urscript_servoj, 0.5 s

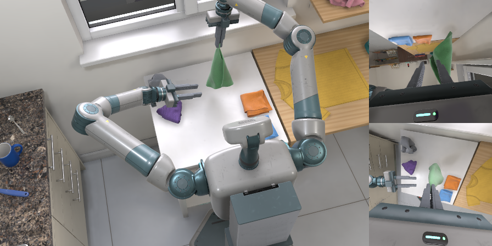R joints 113 16 -85 64 -65 105 53, 658 -57 1182, -8 15 -99, 4 -99 -15, 4. L joints 115 45 -139 112 30 28 55, 580 71 990, 10 -93 -34, 99 11 0, 40. Torso joints 637. Base. Camera -530 254 2536, 52 -5 -85, -22 -97 -8
servoj([1.9729, 0.2782, -1.4823, 1.1249, -1.1323, 1.8354, 0.9169]) # right
rq_move(248) # right
servoj([2.0125, 0.7895, -2.4214, 1.9485, 0.5216, 0.4867, 0.9522]) # left
rq_move(176) # left
set_torso([0.637])
set_base([0.000, 0.000, 0.0000])

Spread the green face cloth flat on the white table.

servoj([1.9980, 0.2557, -1.5384, 1.0877, -1.0901, 1.8285, 0.7321]) # right
rq_move(247) # right
servoj([1.9811, 0.7564, -2.3866, 1.8605, 0.3962, 0.6068, 1.0525]) # left
set_base([0.000, 0.000, 0.0001])
